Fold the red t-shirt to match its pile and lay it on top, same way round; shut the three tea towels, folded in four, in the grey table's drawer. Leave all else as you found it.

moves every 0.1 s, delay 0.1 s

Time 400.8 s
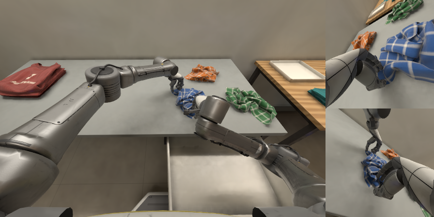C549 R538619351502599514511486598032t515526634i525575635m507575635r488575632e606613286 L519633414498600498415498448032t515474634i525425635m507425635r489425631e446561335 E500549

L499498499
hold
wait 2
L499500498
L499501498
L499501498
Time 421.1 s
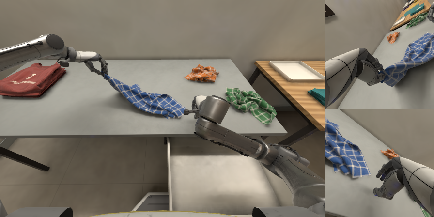C549 R537619351502599515510485598036t514525634i525576635m507577635r488577632e606613286 L413592401519597516426524438000t518456633i525440635m506441635r489445631e358541296 E500549

R480494498504490501500 Lt501487495
R473494498505487501500 Lt501487495
R470495498505486501500 Lt501487495
R470497498505485501500 Lt501487495
R471499500505486501500e497498506 Lt501487495
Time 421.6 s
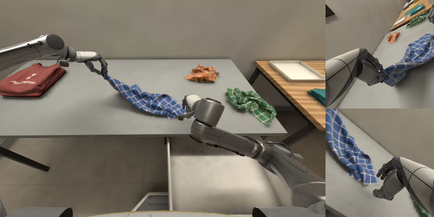C549 R523617351497597522488477597040t514522634i525579635m507579635r488579632e603613290 L413592401519597516426524438000t518456633i525440635m506441635r489445631e358541295 E500549

R471501502505487502500e496498507 Lt501487495
R471503505504487502500 Lt501487495
R471505508504487502500 Lt501487495
R472507512504487502500 Lt501487495
R473509515504488502500 Lt501487495
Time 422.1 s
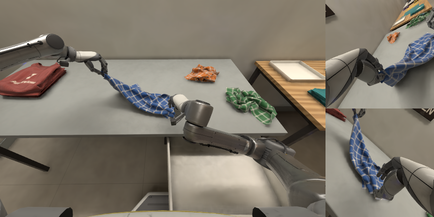C549 R507619355490595528466470589040t514522634i525579635m507579635r488579632e599613294 L414592401519597516426524438000t518456633i525440635m506441635r489445631e358541295 E500549

R477509514504490503500 Lt501487495
R483508510503492502500 Lt501487495
R492504505 Lt501487495
Lt501487495
Lt501487495
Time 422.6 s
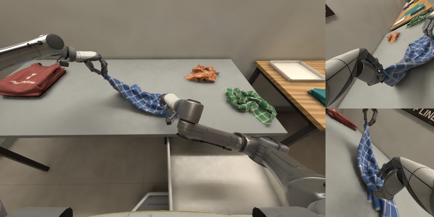C549 R499622360485594530457466584040t514522634i525579635m507579635r488579632e596613295 L414592400519597516426524438000t518456633i525440635m506441635r489445631e358541295 E500549

R501500499500499501500 Lt501487495
Lt501487495
Lt501487495
R501499499 Lt501487495
Lt501487495
Lt501487495
R502498499 Lt501487495
Lt501487495
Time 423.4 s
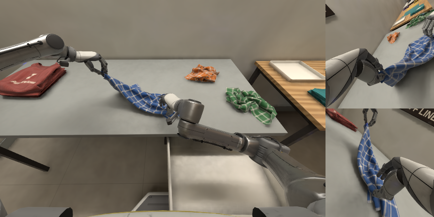C549 R499622360484594530456466583040t514522634i525579635m507579635r488579632e597613295 L414592400519597516426524438000t518456633i525440635m506441635r489445631e358541295 E500549

R501499499 Lt501487495
Lt501487495
Lt501487495
Lt501487495
R501501499502500501500 Lt501487495
R502505498503500502500 Lt501487495
R503509498505500503500 Lt501487495
